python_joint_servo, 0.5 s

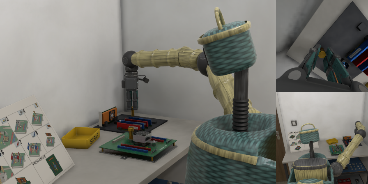R joints 129 42 26 52 -46 -84 -36, 869 -657 68, 0 0 -100, -46 89 1, 21. Torso joints 404. Base. Camera -400 1155 642, 55 -81 -22, -83 -56 -3
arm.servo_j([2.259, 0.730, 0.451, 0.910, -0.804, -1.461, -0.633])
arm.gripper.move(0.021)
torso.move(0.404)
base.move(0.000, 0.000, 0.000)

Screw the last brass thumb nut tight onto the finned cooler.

arm.servo_j([2.363, 0.722, 0.521, 0.904, -0.854, -1.611, -1.053])
arm.gripper.move(0.015)
